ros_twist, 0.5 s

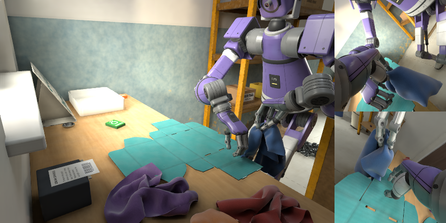R 453 129 781, 0 -1 -100, -2 100 -1, 30, tips 15 25 124, 21 70 125, 4 70 125, -13 72 122. L 362 177 862, 15 -28 -95, 40 89 -20, 0, tips 2 -41 122, 20 -45 124, 10 -54 129, -13 -47 122. Base. Camera 1036 560 1155, -53 -78 -33, -83 55 2

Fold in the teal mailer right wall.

right_twist: {linear: {x: -0.018, y: -0.008, z: -0.007}, angular: {x: 0.00, y: 0.00, z: 0.00}}
right_gripper: {position: 0.037}
right_thumb: {thumb_x: 0.000, thumb_y: -0.004, thumb_z: 0.000}
right_index: {index_x: 0.000, index_y: 0.002, index_z: 0.000}
right_middle: {middle_x: 0.000, middle_y: 0.002, middle_z: 0.000}
right_ring: {ring_x: 0.000, ring_y: 0.002, ring_z: 0.000}
left_twist: {linear: {x: 0.000, y: 0.000, z: 0.000}, angular: {x: 0.00, y: 0.00, z: 0.00}}
left_gripper: {position: 0.000}
left_thumb: {thumb_x: 0.000, thumb_y: 0.000, thumb_z: 0.000}
left_index: {index_x: 0.000, index_y: 0.000, index_z: 0.000}
left_middle: {middle_x: 0.000, middle_y: 0.000, middle_z: 0.000}
left_ring: {ring_x: 0.000, ring_y: 0.000, ring_z: 0.000}
cmd_vel: {linear: {x: 0.000, y: 0.000}, angular: {z: 0.000}}
